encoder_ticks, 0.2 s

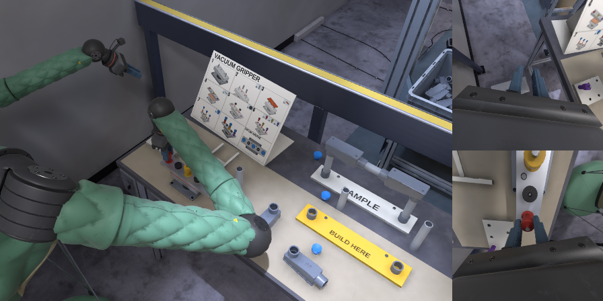R joints 44 40 -60 121 -121 103 150, 613 -128 101, 0 0 -100, -99 -12 0, 24. L joints 39 41 -40 99 -123 59 -3, 897 222 158, 55 -45 -70, -62 -78 1, 19. Torso joints 745. Camera -143 -794 1153, 60 34 -72, 49 -87 0
2549,2507,1369,3420,670,3223,3756,24,2497,2516,1596,3170,652,2714,2019,19,745

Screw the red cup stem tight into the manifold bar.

2546,2505,1372,3419,668,3226,3780,39,2497,2516,1596,3170,652,2714,2019,19,745
